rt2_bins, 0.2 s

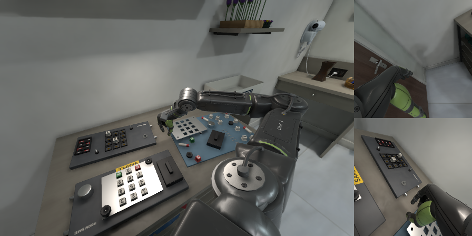R 381 -414 75, 0 0 -100, 100 -8 0, 11, tips 14 28 124, 15 66 126, 6 44 74, -10 40 66, -21 39 59. L 384 444 227, 0 0 -100, -100 0 0, 96, tips 15 12 123, 21 -106 124, 4 -106 125, -13 -107 122, -28 -104 102. Base. Head -54 35. Camera 71 -72 477, 48 -66 -58, -81 -58 0

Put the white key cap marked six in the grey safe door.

0 86 96 128 128 127 153 226 128 128 128 128 128 128 128 128 128 128 128 128 128 128 128 128 128 128 128 128 128 0 128 128 128 128 128 128 128 128 128 128 128 128 128 128 128 128 128 128 128 128
